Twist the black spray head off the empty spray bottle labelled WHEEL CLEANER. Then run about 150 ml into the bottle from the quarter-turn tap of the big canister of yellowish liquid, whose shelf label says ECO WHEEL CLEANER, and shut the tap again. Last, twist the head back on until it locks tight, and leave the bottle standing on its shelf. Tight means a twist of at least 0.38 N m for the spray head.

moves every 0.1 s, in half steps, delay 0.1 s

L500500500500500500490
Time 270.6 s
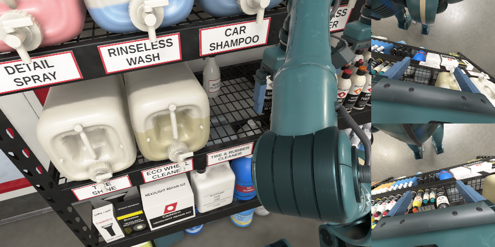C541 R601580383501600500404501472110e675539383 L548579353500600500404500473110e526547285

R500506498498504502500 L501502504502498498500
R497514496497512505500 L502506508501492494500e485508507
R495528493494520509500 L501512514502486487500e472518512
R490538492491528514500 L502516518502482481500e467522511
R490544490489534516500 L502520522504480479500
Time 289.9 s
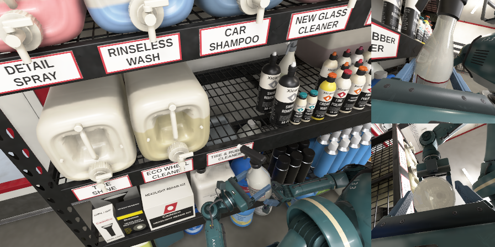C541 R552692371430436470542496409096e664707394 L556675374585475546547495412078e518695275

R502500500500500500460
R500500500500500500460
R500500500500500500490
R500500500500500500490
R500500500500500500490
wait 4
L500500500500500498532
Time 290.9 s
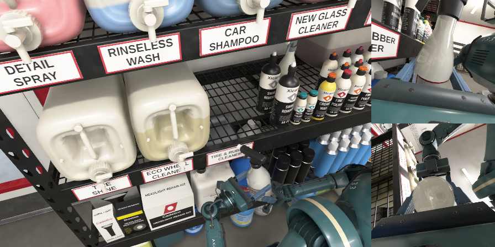C541 R553691371430436470542496409077e664707394 L556675374585475546547495412078e518695275

hold
hold
hold
hold
hold
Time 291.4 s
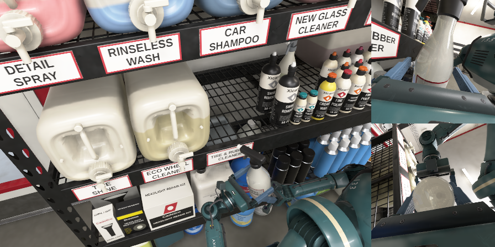C541 R553692371429436470542496409077e664707394 L556675374585474546547495412110e518695275

L491502494
L470504483
L443504470498502502500
L420500459495502505500
L420486459493502514500e486462478
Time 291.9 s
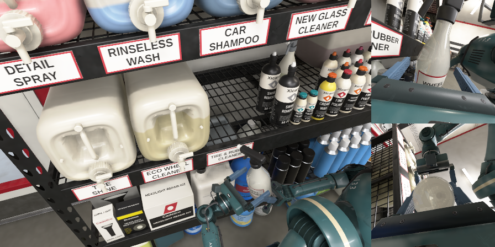C541 R553692371429436470542496409077e664707394 L548676370585476546546495411110e518693271

L441466469487502525500
L462450481484502534500
L471444487482502534500
L469444488482502534500
L469446488482502534500
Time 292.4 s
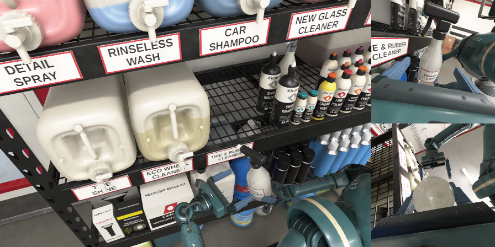C541 R553692371430436470542496409077e664707394 L534665363589503546546494412110e511680270

L469444486483502536500
L469444486483502536500
R500500500502502500500 L469444488483504536500
R500500502502508500500 L473446489485508536500
R498500502504514501500 L482454491492512534500
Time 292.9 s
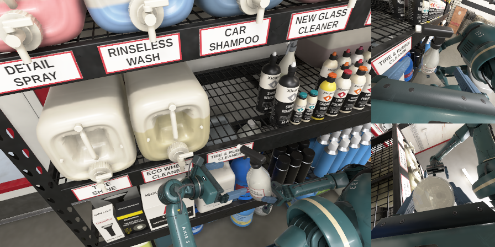C541 R553692371429436470541497409077e665708394 L526651360583538540546495411110e501667279

R498500502505520503500 L493462495500518533500
R498500502507524503500 L502472500506524529500
R500502502506526501500 L511482504511528524500
R500500502506522501500 L513486506513528522500
R500498502504518501500 L515488505513528522500
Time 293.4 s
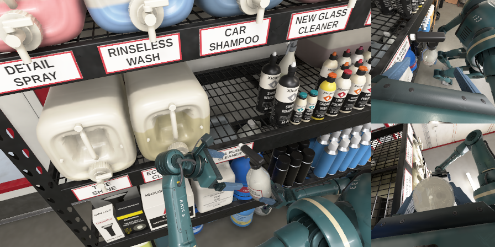C541 R552692372425436481523502403077e668713388 L526643360577559527527508404110e496656288

R500498502502512502500 L515488505514530522500
R500500500 L516488507514530522500
L514488507513530522500
L514488507513530522500
L513488506514530522500
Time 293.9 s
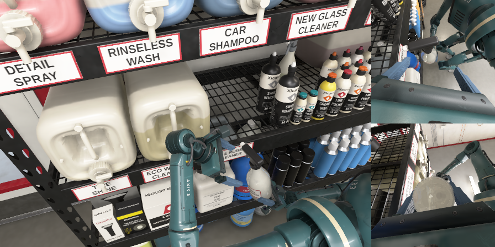C541 R552692372424436486516503401077e668715386 L529640361569571515498522403110e494646295

L513488506514530522500
L514486507514530522500
L514486509513530522500
L512488508513528522500
L512488508514528522500e502472528
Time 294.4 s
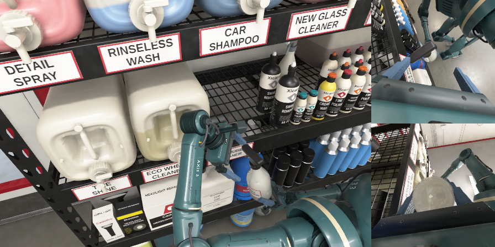C541 R552692372424436486516503401077e668715386 L533636363557582507466530411110e494637302

L512488508514530522500
L512488510513530522500
L514486509513528522500
L512486510514530522500
L512486510514530522500
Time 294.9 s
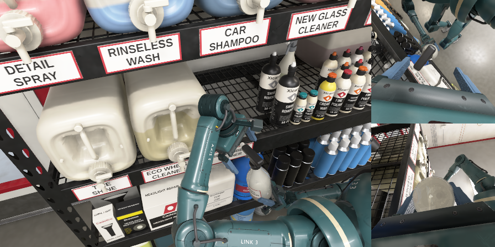C541 R552692372424436486516503401077e668715386 L536633366541591504439531427110e495629308

L512486510513530524500
L512486508512526520500
L507490507509520515500
L503494505506512509500
hold
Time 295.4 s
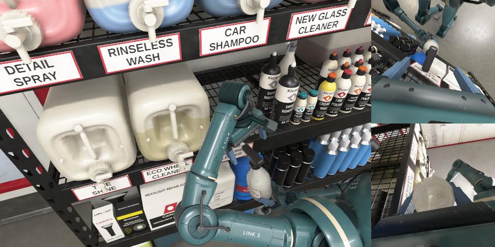C541 R552692372424436486516503401077e668715386 L539630368526596506419526447110e497623312

hold
L500500498500500500500
hold
L510518500500504502460
L529550502504510507460
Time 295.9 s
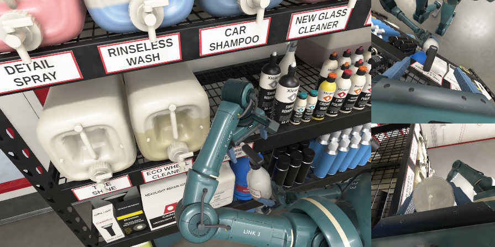C541 R552692372424436486516503401077e668715386 L539631368525597507418525449104e497623312

L535572503504510509460
L527572505503506505460
L515554505500502500464
L505526503
hold
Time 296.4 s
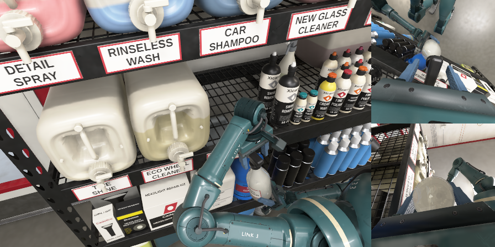C541 R552692372424436486516503401077e668715386 L545645369521597507414522454059e496627311

hold
hold
L500500500500500500460
L500500500500500500460
L500500500500500500460
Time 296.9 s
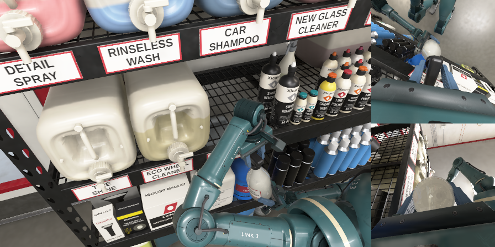C541 R552692372424436486516503401077e668715386 L545645369521597507414522454032e496628311

hold
hold
hold
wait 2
L500500500491456498500
L500498500482414493500
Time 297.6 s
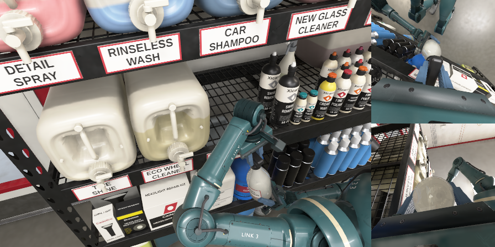C541 R552692372425436485517503401077e668714386 L545645369522597507415523452025e496627310

L500498500478394494500
L498498500478390494500e502496498
L498500500478390494500
L498500500476394494500
L500498500476396494500
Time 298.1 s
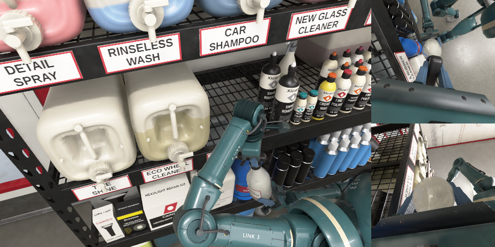C541 R552692372424436485516504401077e668714386 L545645369523597508490510401024e496626309

L498500498476396494500
L498500498476394494500e503494495
L498500498476392494500
L500498500476394494500
L500498500477394496500
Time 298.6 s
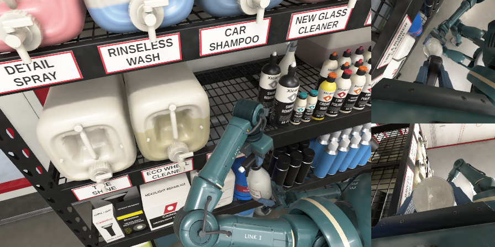C541 R552692372425436484516505401077e668715386 L545645369523597507574487434024e497624307

L498500500477394496500e503490495
L498500498479394496500
L498500498479394496500
L498498500477394496500
L498498500477394496500e505488495
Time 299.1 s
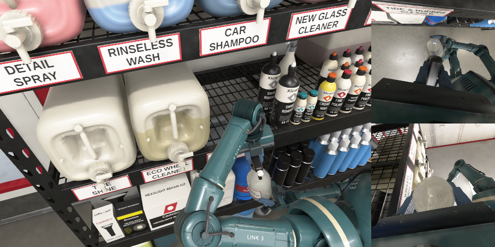C541 R552692372425436484517505402077e668714386 L546645369524597507594475524024e498621305

L498500500477394498500
L498500500477396498500
L498500498477394498500
L498500498477394496500e507488493
L498500498475394497500
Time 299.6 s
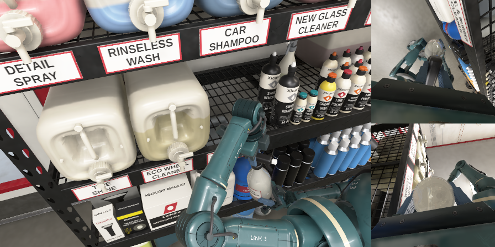C541 R552691372425435485516505401077e668714386 L545645369523597508533484593024e499619303

L498500500475394497500
L498498498475394497500e513478491
L500498498475394495500
L500500500476402494500e524460479
L500498500485438499500
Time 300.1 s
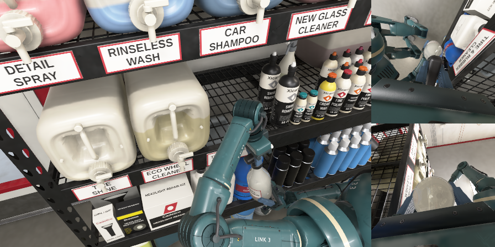C541 R552692372425436485516504401077e668715386 L545645369522597508443506582024e503613299

L500498500494476499500
hold
hold
L498486498e510488490
L495474497e520476486
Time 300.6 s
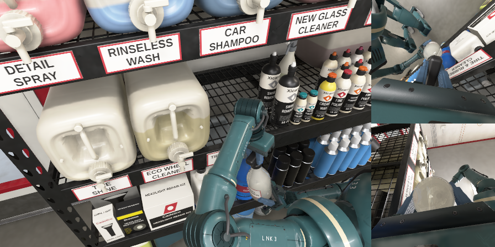C541 R552692372424436486516504401077e668715386 L545644369521598507429510570024e505610298

L495462503502506500500e527464491
L494460511502514502500e529460500
L498474523501526504500
L504492530501534506500
L505500536503538505500
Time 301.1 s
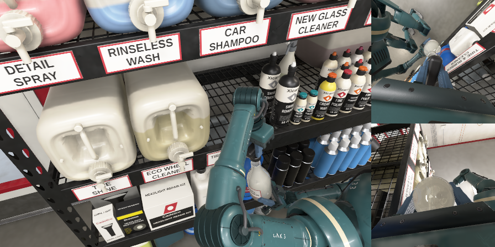C541 R552692372424436486516503401077e668715386 L544636372520598505439509579024e511602300

L505500538503538505500
L505500538503538505500
L505500538503538505500e501494547
L505500536503538504500e501498547
L505502536503536504500e505496544
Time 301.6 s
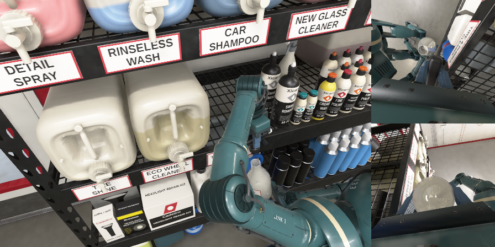C541 R552692372424436486516503401077e668715386 L545636381516599501469504595024e513598312

L505500538503538505500
L505500538503538505500
L505502538503538505500
L505502538503538505500
L505500536503536505500
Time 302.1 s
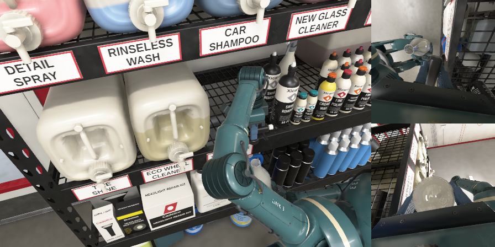C541 R552692372424436486516503401077e668715386 L547637391512599498503501600024e516596323

L502502540503536505500
L497514556503532504500
L492530571503528504500e513512565
L485544580500518502500e504528573
L481550579e500538571
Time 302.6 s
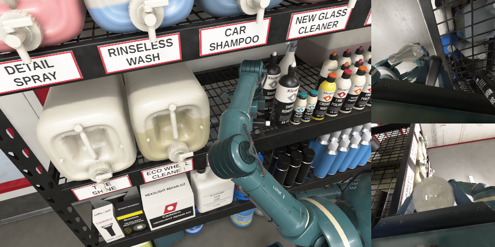C541 R552692372424436486516503401077e668715386 L546641405507600497532501595024e519598338

L483552567e501532555
L487548547e499526537
L492534524e495516517
L498522509e495510505
hold
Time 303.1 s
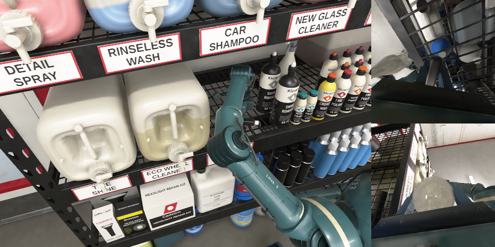C541 R552692372424436486516503401077e668715386 L543652418507600497533500594024e519604347

L500514502500500500500
hold
hold
L498514502500500498536
hold
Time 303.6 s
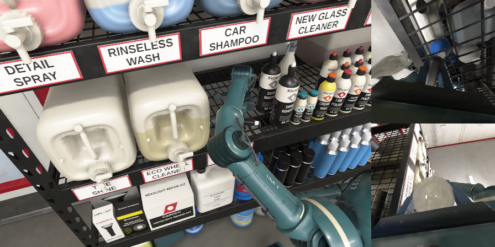C541 R552692372425436486516504401077e668715386 L543652418506600498533500594024e519604347

L500512500
L502498498
hold
hold
hold
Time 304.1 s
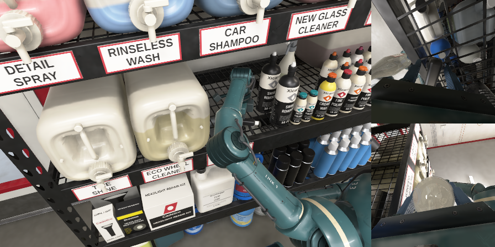C541 R552692372424436486516503401077e668715386 L543654418507600497533500594060e519604347

hold
L500488500504500501500
L500466500511500504500
L497442495518498507500
L491428487523494514500
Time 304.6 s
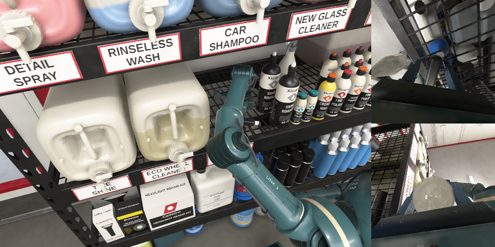C541 R552692372424436486516503401077e668715386 L542647418504600504533494594060e519602343

L481440477522486520500e498474447
L475464464517478525500e494480448
L469488455510474529500
L466494450508474529500
L466494450508474529500
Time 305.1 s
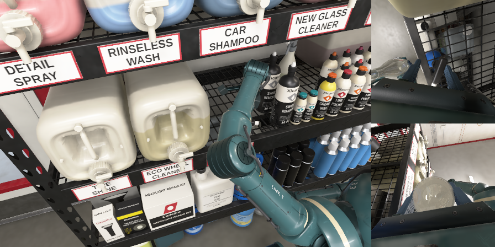C541 R552692372424436486516503401077e668715386 L536638409480597517518487597060e519596330

R500500500 L464492450508472529500
R494504501500502498500 L466492452508472529500
R480510502500502490500 L468492451508472529500
R462518503500504482500 L468492449506474529500
R448524506501506473500 L468492449506472529500e506490470
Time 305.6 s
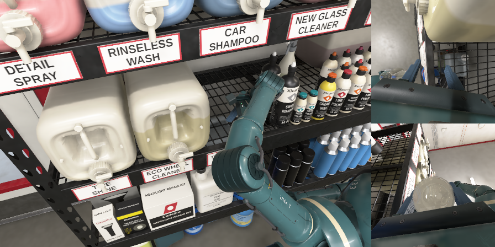C541 R548694372420441487514503401077e667715386 L527636396452586515498481598060e521591319

R440530508502506467500 L468492449508472529500
R436534508501508465500 L468490449508472529500
R433532509502508467500 L469490447508474529500
R428532508502508467500 L469490447508474529500
R426520506501506473500 L458494451507476525500
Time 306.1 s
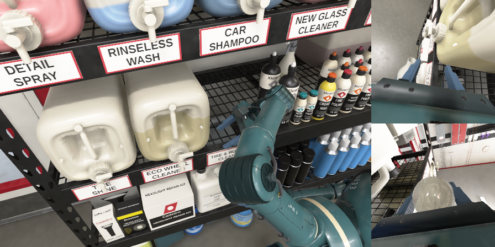C541 R531702374406467492509501400077e658714383 L519634382429570507481471594060e523589311

R424504505499504484500 L436500456504478522500
R431494503 L426508466503484516500e472524473
R447492502500500498500 L433514481
R467492500 L454512493
L477506498
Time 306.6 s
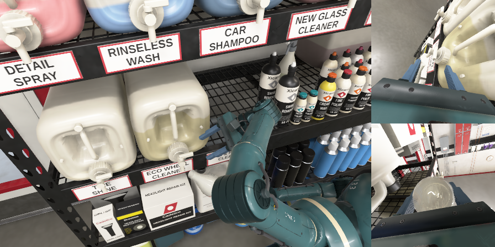C541 R516701375404474493507500400077e644708382 L503635375421561500474466591060e518594305

R496498501
hold
R500500500
R495494497 L498500500500500500465
R485486497 L490504502
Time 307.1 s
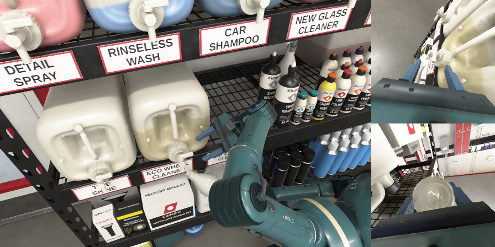C541 R515701375404474493507500400077e643708381 L502635375421561500474466591056e517594305

R475484497 L484508501
R471490496 L482510502
R475496495 L484510501
L484508501
L482512500
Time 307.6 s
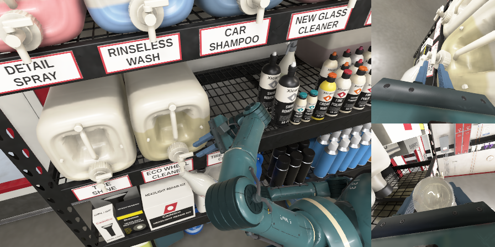C541 R509699374404474493507500400077e637705380 L498638375421561500474466591025e515596304

L478516500
L471520500
L471522500
L478518500
hold
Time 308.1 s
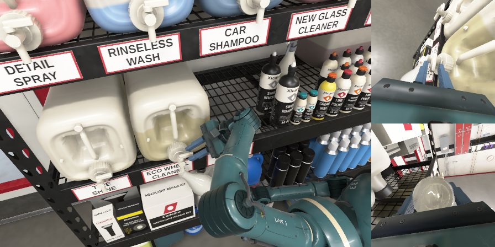C541 R509699374404474493507500400077e637705380 L491643375421561500474466591025e512600303

R500500500
hold
hold
L500500500500500500496
hold
L500500500500500500496
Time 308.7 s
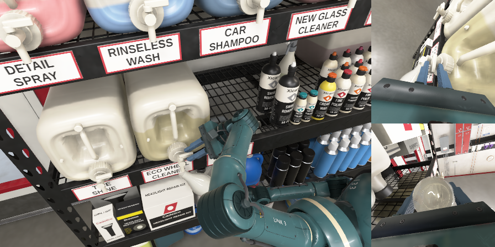C541 R509699374404474493507500400077e637705380 L491643375421561500474466591021e512600303

hold
L500500500500500500496
hold
L498500502500500500496
hold
L498500502502500500496
hold
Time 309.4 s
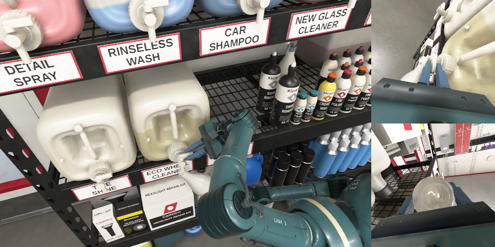C541 R509699374404474493507500400077e637705380 L491643375421561500475467591014e512600303

hold
hold
L500500498500512500505
L499500494500528500500
L498500492502536502500
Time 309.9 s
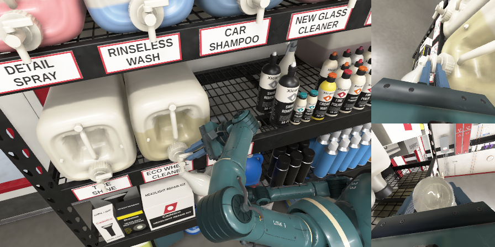C541 R509699374404474493507500400077e637705380 L491643374421561507483467593014e510603299

L498500492502536500500
L498500490500534500500
L496500491500536500500
L496502489500536500500
L494502489500534500500
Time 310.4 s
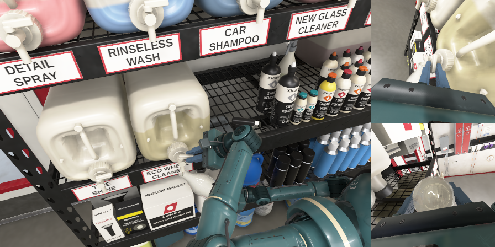C541 R509699374404474493507500400077e637705380 L492643373428561533514466593014e502623286

L494502491500530500500e475598478
L495502493500526500500e496556470
L495502493500524500500e519514449
L495502493500528500500
L494502491500532500500
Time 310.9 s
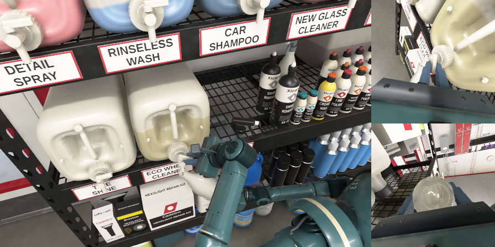C541 R509699374404474493507500400077e637705380 L492643371439561551538466586014e503635276

L492502491500534500500
L492502491500530500500
L493502493500518500500
hold
hold
